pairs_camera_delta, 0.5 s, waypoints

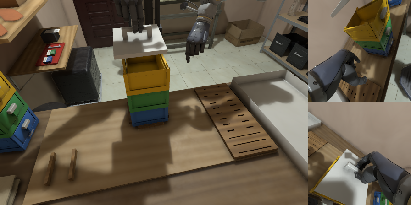R -55 -237 532, 3 72 69, 19 67 -71, 8, tips 15 35 124, 24 59 125, 7 58 126, -10 43 56, -22 42 51. L 163 -206 747, 2 71 70, 48 -63 61, 36, tips 15 -12 124, 15 -81 125, 6 -44 74, -10 -40 66, -21 -39 60. Base. Camera 627, -2 -71 -70

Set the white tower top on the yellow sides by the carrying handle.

R: position x=+15 y=+23 z=+40 rotation rx=+0.3 ry=+0.0 rz=+0.0 grip=-8 thumb thumb_x=+2 thumb_y=+22 thumb_z=-8 index index_x=-2 index_y=-10 index_z=-3 middle middle_x=-1 middle_y=-12 middle_z=-5 ring ring_x=+0 ring_y=+0 ring_z=+0 little little_x=+1 little_y=+0 little_z=+1 | L: position x=-1 y=+0 z=+0 rotation rx=-0.1 ry=+0.3 rz=+0.1 grip=+1 thumb thumb_x=+0 thumb_y=+0 thumb_z=+0 index index_x=+0 index_y=-1 index_z=+0 middle middle_x=+0 middle_y=+0 middle_z=+0 ring ring_x=+0 ring_y=+0 ring_z=-1 little little_x=+0 little_y=+0 little_z=+0 | base forward=+0 left=+0 turn_left=+0.0
